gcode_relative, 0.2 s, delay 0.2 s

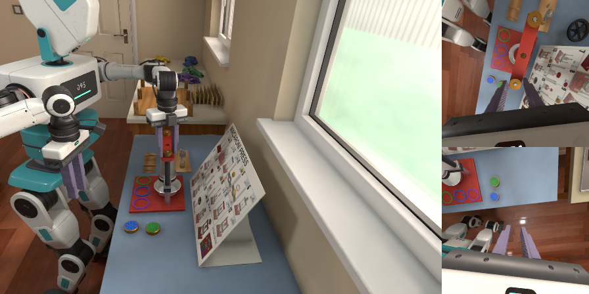R 340 -350 268, 0 0 -100, 8 -100 0, 29. L 497 -64 260, 0 0 -100, 72 69 0, 43. Base. Camera 798 -891 786, -11 86 -49, 98 18 9

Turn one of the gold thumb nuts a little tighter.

T2 G91 G1 X-3.4 Y9.4 Z25.5 A0.0 B0.0 C9.4 S42.9
